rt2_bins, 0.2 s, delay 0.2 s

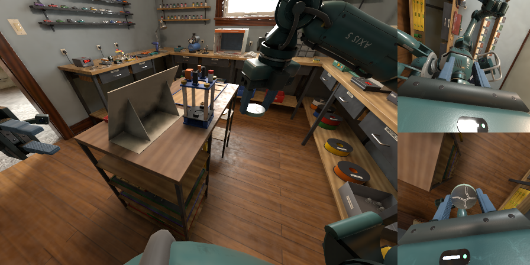R 413 -249 254, 16 0 -99, 0 -100 0, 57. L 392 241 249, -45 -89 0, -1 0 100, 42. Base. Head -13 38. Camera 114 -20 434, 77 -18 -61, -23 -97 0

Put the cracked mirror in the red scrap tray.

0 128 128 128 128 128 128 145 128 128 128 128 128 128 158 129 142 124 128 128
